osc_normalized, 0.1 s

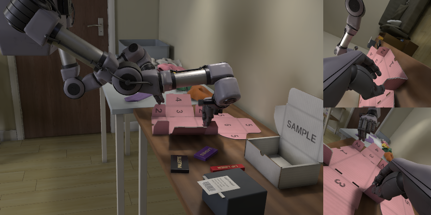R 621 -102 55, -1 24 -97, -4 97 24, 0, tips 15 42 124, 21 54 125, 5 53 125, -12 43 56, -28 40 51. L 460 105 77, 44 -22 -87, 1 97 -24, 24, tips 15 -27 124, 22 -65 126, 5 -66 126, -11 -40 66, -27 -38 59. Base. Camera 323 -1243 508, 10 94 -32, 99 -10 3

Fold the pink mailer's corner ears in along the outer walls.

[0.000, 0.000, 0.000, 0.000, 0.000, 0.000, 1.00, 0.000, 0.000, 0.000, 0.000, 0.000, 0.000, 0.000, 0.000, 0.000, 0.000, 0.000, 0.000, 0.000, 0.000, 0.000, -0.001, 0.001, -0.036, 0.000, 0.000, 0.000, 0.67, 0.000, -0.011, 0.000, -0.001, 0.015, 0.000, 0.000, 0.015, 0.000, 0.000, 0.000, 0.000, 0.000, 0.000, 0.000, 0.000, 0.000, 0.000]
